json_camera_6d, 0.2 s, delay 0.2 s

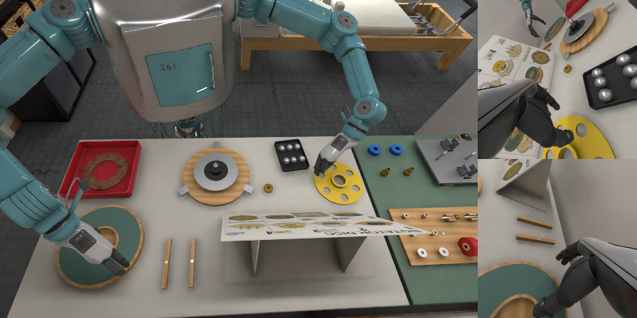R -323 234 610, -12 50 86, 78 58 -23, 89, tips 15 -5 124, 21 99 126, 4 99 125. L 281 30 800, 3 63 78, 79 -49 37, 29, tips 14 -17 124, 15 -77 125, 6 -43 74. Base. Camera 736, 3 -56 -83
{"right": {"position": [-0.323, 0.234, 0.610], "rotation": [0.619, -0.638, 0.458, 0.777, 0.585, -0.235], "gripper": 0.089, "thumb": [0.015, -0.005, 0.124], "index": [0.021, 0.099, 0.126], "middle": [0.004, 0.099, 0.125]}, "left": {"position": [0.281, 0.030, 0.800], "rotation": [-0.615, -0.600, 0.512, 0.788, -0.493, 0.369], "gripper": 0.029, "thumb": [0.014, -0.017, 0.124], "index": [0.015, -0.077, 0.125], "middle": [0.006, -0.043, 0.074]}, "base": [0.000, 0.000, 0.000]}

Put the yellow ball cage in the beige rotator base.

{"right": {"position": [-0.325, 0.235, 0.609], "rotation": [0.608, -0.647, 0.460, 0.786, 0.574, -0.229], "gripper": 0.089, "thumb": [0.015, -0.005, 0.124], "index": [0.021, 0.099, 0.126], "middle": [0.004, 0.099, 0.126]}, "left": {"position": [0.345, 0.046, 0.795], "rotation": [-0.791, -0.518, 0.325, 0.611, -0.650, 0.451], "gripper": 0.029, "thumb": [0.015, -0.017, 0.124], "index": [0.015, -0.077, 0.125], "middle": [0.006, -0.044, 0.074]}, "base": [0.000, 0.000, 0.000]}
